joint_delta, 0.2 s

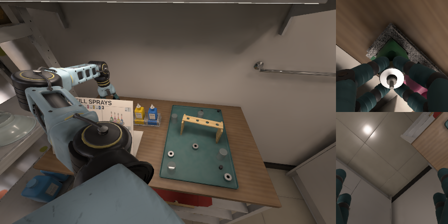R joints 123 31 -109 72 -63 98 128, 536 -189 354, 0 0 -100, 0 100 0, 112, tips 19 -66 131, 19 66 131, -19 66 131, -19 -66 131. L joints 72 114 -93 68 -76 75 -47, 165 736 123, -1 0 -100, 100 2 -1, 3, tips 20 8 130, 19 -11 131, -19 -9 130, -19 10 130. Torso joints 722. Base. Head 55 43. Camera 100 70 608, 42 60 -68, 82 -58 0

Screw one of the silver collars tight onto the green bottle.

R500499500499500500500500i500500500m500500500r500500500 L518502492501491502177497t499492497i500516493m500513494r500486493 B500500500
